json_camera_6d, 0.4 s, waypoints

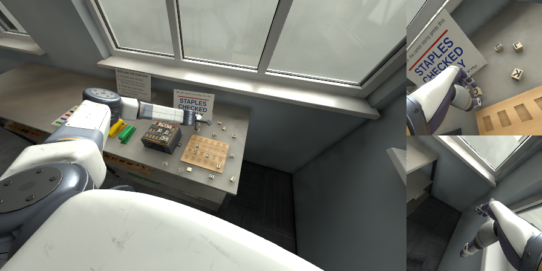R 548 204 310, 0 60 80, 38 -74 56, 96, tips 15 -12 123, 21 106 124, 4 106 125, -13 107 122, -28 104 102. L -34 -43 849, 0 60 80, -23 78 -58, 16, tips 15 -25 125, 15 -68 126, 6 -44 74, -10 -40 66, -22 -39 59. Base. Head 22 53. Camera 675, 0 -60 -80
{"right": {"position": [0.548, 0.204, 0.310], "rotation": [-0.927, -0.301, 0.226, 0.376, -0.741, 0.557], "gripper": 0.096, "thumb": [0.015, -0.012, 0.123], "index": [0.021, 0.106, 0.124], "middle": [0.004, 0.106, 0.125], "ring": [-0.013, 0.107, 0.122], "little": [-0.028, 0.104, 0.102]}, "left": {"position": [-0.034, -0.043, 0.849], "rotation": [0.973, 0.182, -0.140, -0.230, 0.778, -0.584], "gripper": 0.016, "thumb": [0.015, -0.025, 0.125], "index": [0.015, -0.068, 0.126], "middle": [0.006, -0.044, 0.074], "ring": [-0.010, -0.040, 0.066], "little": [-0.022, -0.039, 0.059]}, "base": [0.000, 0.000, 0.000], "head": [0.386, 0.926]}

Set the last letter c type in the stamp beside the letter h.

{"right": {"position": [0.548, 0.204, 0.311], "rotation": [-0.927, -0.301, 0.226, 0.376, -0.741, 0.557], "gripper": 0.096, "thumb": [0.015, -0.012, 0.123], "index": [0.021, 0.106, 0.124], "middle": [0.004, 0.106, 0.125], "ring": [-0.013, 0.107, 0.122], "little": [-0.028, 0.104, 0.102]}, "left": {"position": [-0.034, -0.042, 0.849], "rotation": [0.973, 0.183, -0.140, -0.230, 0.778, -0.584], "gripper": 0.005, "thumb": [0.015, -0.031, 0.125], "index": [0.015, -0.061, 0.126], "middle": [0.006, -0.044, 0.074], "ring": [-0.010, -0.040, 0.066], "little": [-0.021, -0.039, 0.059]}, "base": [0.000, 0.000, 0.000], "head": [0.386, 0.926]}
